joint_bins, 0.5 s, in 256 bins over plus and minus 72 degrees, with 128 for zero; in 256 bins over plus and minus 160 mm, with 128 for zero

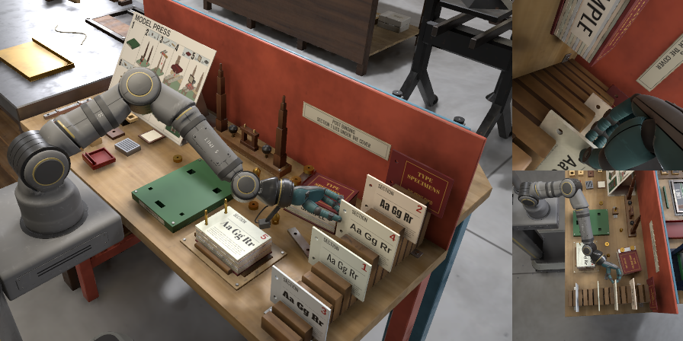R joints 4 63 -55 94 1 -41 -37, 496 -477 1011, 11 -98 -17, 99 11 0, 8, tips 12 29 105, 17 49 105, 4 49 105. Torso joints 592. Base. Camera -235 -948 1765, 56 57 -60, 72 -69 3

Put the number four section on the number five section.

127 125 127 130 126 129 128 0 130 139 124 128 122 125 128 125 127 128 128 128 128
